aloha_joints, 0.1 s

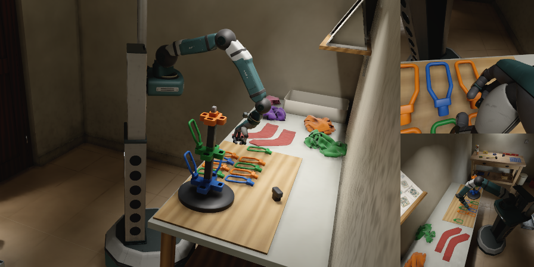R joints 38 62 85 58 -137, 399 -308 962, -21 -36 -91, -28 91 -30, 15, tips 17 26 106, 18 68 108, 6 43 74. Torso joints 848. Base. Camera -153 -1931 1727, 20 90 -39, 98 -18 7
[0.663, 1.084, 1.481, 1.015, -2.391, 0.15, 0.017, 0.026, 0.106, 0.018, 0.068, 0.108, 0.006, 0.043, 0.074, 0.848, 0.000, 0.000, 0.000]

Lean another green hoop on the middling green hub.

[0.558, 1.154, 1.414, 1.072, -2.471, 0.15, 0.017, 0.026, 0.106, 0.018, 0.068, 0.108, 0.007, 0.044, 0.074, 0.848, 0.000, 0.000, 0.000]
